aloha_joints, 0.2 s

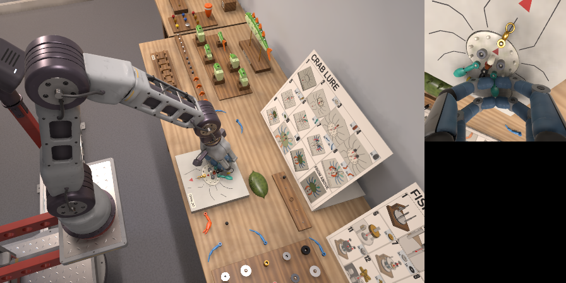R joints -1 11 126 -2 30 -122, 780 5 21, 22 -1 -98, -55 83 -13, 1, tips 18 -10 131, 18 8 131, -18 6 130, -18 -6 130. Torso joints 242. Camera 577 -514 929, 18 55 -82, 95 -30 1
[-0.020, 0.187, 2.200, -0.029, 0.532, -2.125, 0.01, 0.018, -0.010, 0.131, 0.018, 0.008, 0.131, -0.018, 0.006, 0.130, -0.018, -0.006, 0.130, 0.242]

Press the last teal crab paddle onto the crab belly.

[-0.020, 0.183, 2.199, -0.029, 0.536, -2.125, 0.01, 0.018, -0.011, 0.131, 0.018, 0.009, 0.131, -0.018, 0.007, 0.130, -0.018, -0.007, 0.130, 0.242]
